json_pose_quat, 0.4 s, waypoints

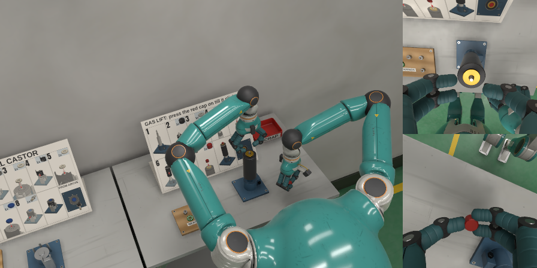R 384 -125 65, -1 0 -100, -43 90 0, 6, tips 0 -13 130, 12 10 130, -12 10 131. L 483 -6 222, -1 1 -100, 0 -100 -1, 32, tips 0 25 129, 12 -24 130, -12 -24 130. Base. Camera -588 490 1404, 70 -21 -68, -36 -93 -8
{"right": {"position": [0.384, -0.125, 0.065], "rotation": [0.003, 0.220, -0.976, 0.002], "gripper": 0.006, "thumb": [0.000, -0.013, 0.130], "index": [0.012, 0.010, 0.130], "middle": [-0.012, 0.010, 0.131]}, "left": {"position": [0.483, -0.006, 0.222], "rotation": [0.004, -1.000, 0.000, 0.003], "gripper": 0.032, "thumb": [0.000, 0.025, 0.129], "index": [0.012, -0.024, 0.130], "middle": [-0.012, -0.024, 0.130]}, "base": [0.000, 0.000, 0.000]}

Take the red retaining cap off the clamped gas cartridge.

{"right": {"position": [0.365, -0.146, 0.023], "rotation": [0.003, 0.223, -0.975, -0.001], "gripper": 0.000, "thumb": [0.000, -0.008, 0.127], "index": [0.012, 0.005, 0.128], "middle": [-0.012, 0.005, 0.128]}, "left": {"position": [0.484, -0.006, 0.221], "rotation": [-0.001, -1.000, 0.000, 0.000], "gripper": 0.031}, "base": [-0.001, 0.000, 0.000]}
